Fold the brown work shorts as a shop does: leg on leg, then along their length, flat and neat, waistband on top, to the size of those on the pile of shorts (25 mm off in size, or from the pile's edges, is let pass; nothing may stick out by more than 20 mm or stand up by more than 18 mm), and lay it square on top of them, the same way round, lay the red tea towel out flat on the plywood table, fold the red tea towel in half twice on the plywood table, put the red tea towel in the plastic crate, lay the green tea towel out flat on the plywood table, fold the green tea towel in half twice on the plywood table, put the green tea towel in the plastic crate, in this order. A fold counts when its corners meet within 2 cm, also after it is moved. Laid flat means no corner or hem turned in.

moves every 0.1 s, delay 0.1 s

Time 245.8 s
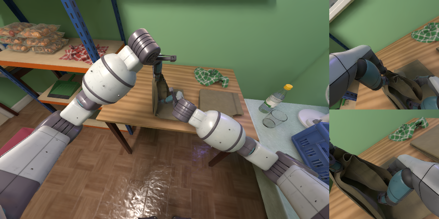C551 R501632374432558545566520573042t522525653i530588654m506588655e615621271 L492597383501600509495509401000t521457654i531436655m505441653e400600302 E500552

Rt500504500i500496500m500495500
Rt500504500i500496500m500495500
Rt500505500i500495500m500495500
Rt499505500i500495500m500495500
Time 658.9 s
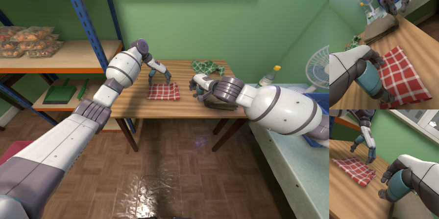C551 R543616374491594533476466591022t521537653i529579654m506580655e651580269 L492633414495600500400495491100t521502653i530382654m505382654e428596315 E500552

L512500494
L509500496500500498500
L505500498
hold
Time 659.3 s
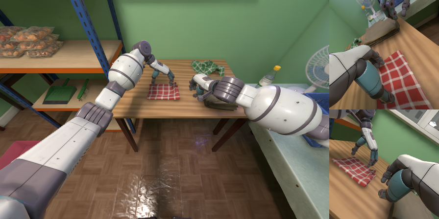C551 R543616374491594533476466591022t521537653i529579654m506580655e651580269 L497633411498600500400498490100t521502653i530382654m505382654e429599313 E500552

hold
hold
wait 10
R501502490503501502500t500496500i500504500m500504500 L500501500
R503503479506501504500t500492500i500507500m500507500 L500503500500501500500
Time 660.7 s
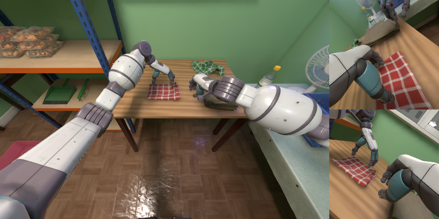C551 R543616374491594533476466591022t521537653i529579654m506580655e651580269 L498633411499600500400499491100t521502653i530382654m505382654e430599313 E500552

R505507466509502506500t500490500i500510500m500510500 L500504500
R506509459511503507500t500489500i500511500m500510500 L501504499500502500500
R505513456512503508500t500489500i500511500m500511500e514507454 L501505500
R503515458513503508500t500489500i500511500m500511500e512508455 L500506500500502500500
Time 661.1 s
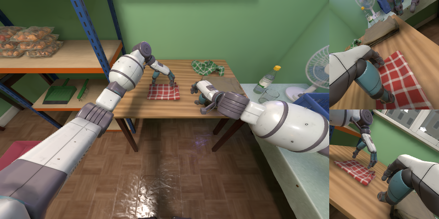C551 R544618363485589543481455587043t521527653i529590654m506590655e656582256 L498634411499600500400499492100t521502653i530382654m505382654e430599313 E500552

R499516461513503507500t500490500i500510500m500510500 L499506501
R497518462513503506500t500493500 L499506500500501500500
R494520463513502504500 L500506500500501500500
R493524463514501502500 L500506500
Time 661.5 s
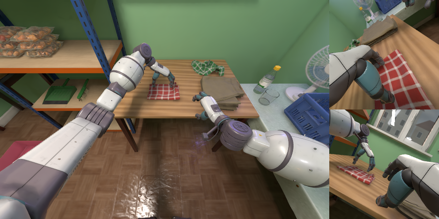C551 R544623347479578559490438578068t521514653i530603654m505603655e660587239 L498636411499600500400499494100t521502653i530382654m505382654e430599313 E500552

R492527465515501500500e491526468 L501505500500501500500
R492530467515502500500e488527470 L500505500
R492532470515502499500e485529473 L500505500500501500500
R491533472515502499500e483530475 L499506501
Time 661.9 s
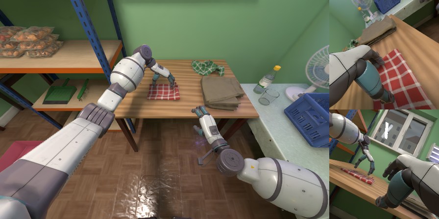C551 R542633334479564574492424564070t521513653i530603654m505603655e657597225 L498638411499600500400499495100t521502653i530382654m505382654e431600313 E500552

R491533476515502499500 L500507500
R490532480515502500500 L500507500
R489531485514502500500 L500508500
R489529489512502500500 L500508500
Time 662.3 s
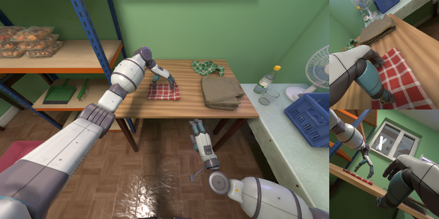C551 R538645324482547586493412547070t521513653i530603654m505603655e649609216 L498641411499600500400499496100t521502653i530382654m505382654e431600313 E500552

R491523494509501500500 L500506500
R493517496506501500500 L500505500
R496508498
R498503499501500500500
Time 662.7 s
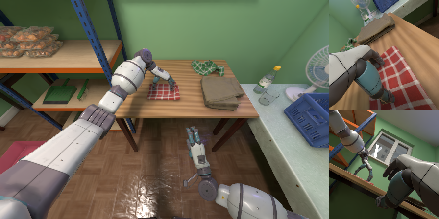C551 R535654321483535592494406534070t521513653i530603654m505603655e641618214 L498644411499600500400499496100t521502653i530382654m505382654e432601312 E500552

hold
hold
L500501500
L499505500
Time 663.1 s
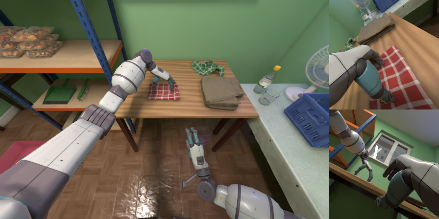C551 R534655321483534593494406533070t521513653i530603654m505603655e640619214 L498644411499600500400499496100t521502653i530382654m505382654e432601312 E500552

L499509500
L500510500
L501509500
L500506500
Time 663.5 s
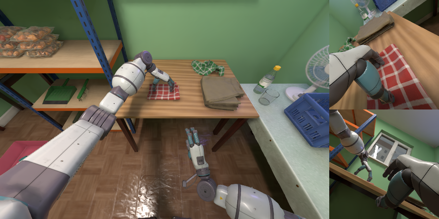C551 R534655321483534593494406533070t521513653i530603654m505603655e640619214 L498647411499600500400499496100t521502653i530382654m505382654e432602312 E500552

L500504500
hold
hold
hold
Lm500499501
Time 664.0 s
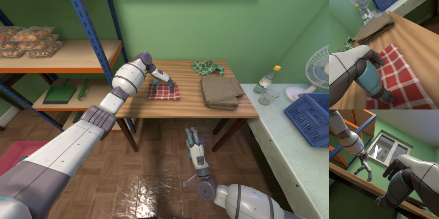C551 R534655321483534593494406533070t521513653i530603654m505603655e640619214 L498648412500600500400500496100t521502653i530382654m506383654e432602312 E500552

L499503500499500500500
Lm500498501
L500502500
L500502499500500501500
hold
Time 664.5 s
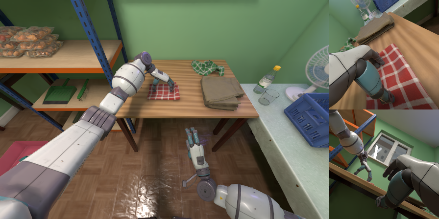C551 R534655321483534593494406533070t521513653i530603654m505603655e640619214 L498647412501600500400501496100t521502653i530382654m506382655e432602312 E500552

Lm501498500
hold
hold
L501502499499499501500
L501502497499497501500
